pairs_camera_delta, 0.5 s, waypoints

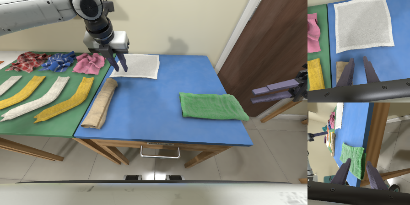R 430 -25 443, -87 25 43, 49 56 67, 50. L -148 -157 479, 2 28 96, 100 3 -3, 29. Base. Head 0 52. Camera 1180, 0 -62 -78

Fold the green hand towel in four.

R: position x=-9 y=+43 z=+15 rotation rx=+0.0 ry=-14.7 rz=+9.4 | L: position x=+0 y=+0 z=+0 | base forward=+0 left=+0 turn_left=+0.0 | head pan=+0.1 tilt=+0.0
